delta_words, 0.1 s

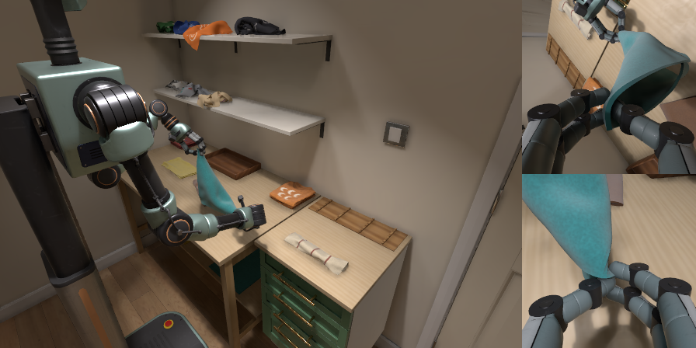R -111 738 988, -32 57 75, 88 -12 46, 0, tips 0 -2 142, 12 8 145, -12 2 143. L -264 487 1095, 65 75 -13, -73 66 19, 0, tips 0 7 143, 12 -7 145, -12 -6 145. Base. Camera 816, -1 48 88, 100 3 0

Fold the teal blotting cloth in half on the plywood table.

R right 11 up 13 near 19 tipnear 2 ccw 1 tipright 2t500517490i500483492m500489494 L left 3 down 8 tipnear 4 ccw 5 tipleft 2t500481488i500515492m500516492
